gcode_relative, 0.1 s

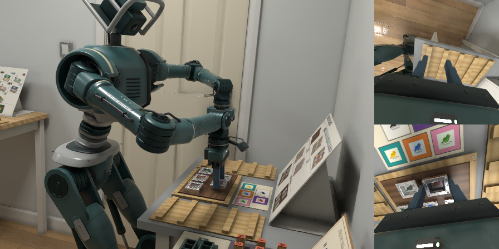R 438 -39 840, 7 6 -100, 0 -100 -6, 56. L 358 296 906, 0 1 -100, 100 1 0, 43. Base. Camera 648 -1158 1282, -28 93 -22, 95 30 6

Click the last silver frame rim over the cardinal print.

T1 G91 G1 X0.2 Y0.7 Z0.0 A-0.7 B0.8 C0.0 S47.4
